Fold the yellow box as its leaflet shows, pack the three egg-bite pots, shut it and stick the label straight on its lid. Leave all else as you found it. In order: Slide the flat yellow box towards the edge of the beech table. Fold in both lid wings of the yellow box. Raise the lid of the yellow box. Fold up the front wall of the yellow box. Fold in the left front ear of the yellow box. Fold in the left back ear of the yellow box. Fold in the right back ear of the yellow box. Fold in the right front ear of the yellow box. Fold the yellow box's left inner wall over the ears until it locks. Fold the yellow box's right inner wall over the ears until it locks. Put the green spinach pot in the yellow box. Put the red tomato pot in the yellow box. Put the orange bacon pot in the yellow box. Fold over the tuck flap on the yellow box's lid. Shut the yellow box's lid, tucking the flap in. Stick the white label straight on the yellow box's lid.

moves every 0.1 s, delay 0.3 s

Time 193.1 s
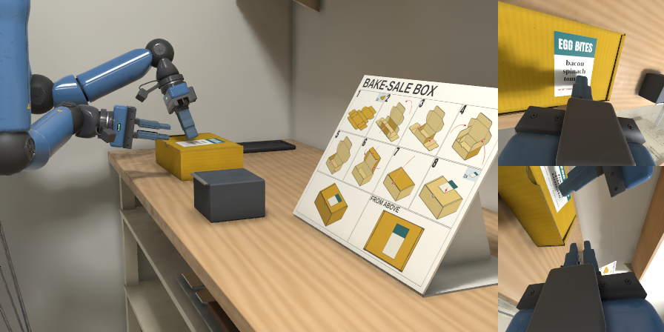C512 R451554620596517524516402507013e390547527 L462563647536591478528467410000e369532637

hold
hold
R502496497500500500511 L499499500
R504492493500500500529 L498493500500500501510
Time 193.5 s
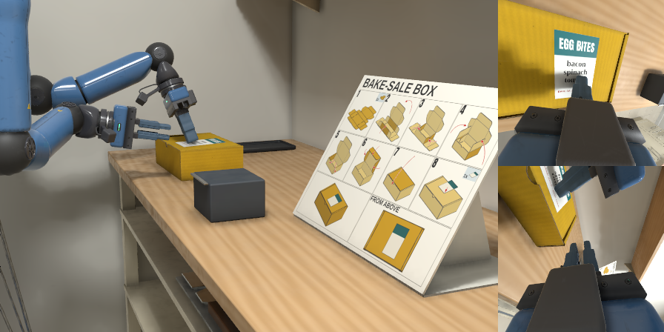C512 R451554620596517524516402507013e390547527 L462564647537590478528467410000e368533636

R505489489 L494486502501500499507
R505486487500500500540 L487480505502500496521
R505484486500500500537 L479478511504500494500
R504485487500500500531 L475476517505499492540
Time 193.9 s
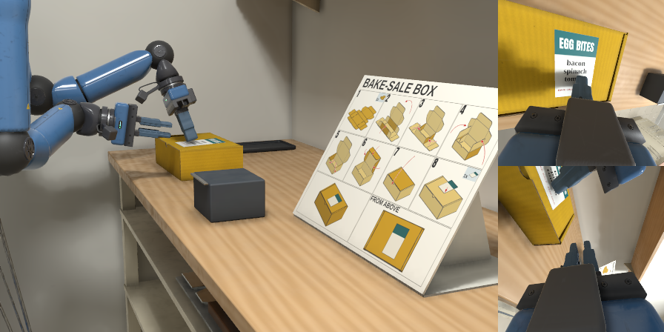C512 R452552618596517524516402507017e389547525 L462562648536591478528467410000e368533636

R504488490 L475477523506499490500
R503492493 L477479526507499490540
R502496496 L478480527508498491540
L479481526508498491540
